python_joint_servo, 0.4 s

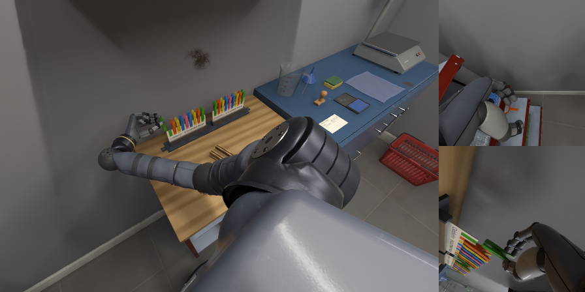R joints 30 9 -26 71 -68 -98 -3, 559 -378 168, -40 -91 -5, 92 -40 -1, 10, tips 16 34 124, 24 59 125, 6 58 125, -10 43 56, -22 42 51. L joints 53 67 -55 111 49 -71 53, 551 350 211, 0 0 -100, -98 -19 0, 36, tips 15 -21 124, 24 -72 125, 6 -73 125, -10 -40 66, -21 -39 60. Torso joints 809. Base. Head -58 52. Camera 90 -64 663, 33 -53 -79, -85 -53 0
right.servo_j([0.526, 0.149, -0.456, 1.232, -1.195, -1.714, -0.061])
right.gripper.move(0.010)
right.move_thumb(0.016, 0.034, 0.124)
right.move_index(0.024, 0.059, 0.125)
right.move_middle(0.006, 0.058, 0.125)
right.move_ring(-0.010, 0.043, 0.056)
right.move_little(-0.022, 0.042, 0.051)
left.servo_j([0.928, 1.173, -0.959, 1.932, 0.848, -1.246, 0.931])
left.gripper.move(0.036)
left.move_thumb(0.015, -0.021, 0.124)
left.move_index(0.024, -0.072, 0.125)
left.move_middle(0.006, -0.073, 0.125)
left.move_ring(-0.010, -0.040, 0.066)
left.move_little(-0.021, -0.039, 0.060)
torso.move(0.809)
base.move(0.000, 0.000, 0.000)
head.move(-1.015, 0.903)

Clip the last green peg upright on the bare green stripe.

right.servo_j([0.492, 0.172, -0.443, 1.219, -1.185, -1.686, -0.014])
right.gripper.move(0.000)
right.move_thumb(0.019, 0.053, 0.117)
right.move_index(0.022, 0.048, 0.121)
right.move_middle(0.006, 0.050, 0.121)
right.move_ring(-0.011, 0.043, 0.055)
right.move_little(-0.021, 0.041, 0.051)
left.move_ring(-0.010, -0.041, 0.066)
left.move_little(-0.021, -0.040, 0.060)
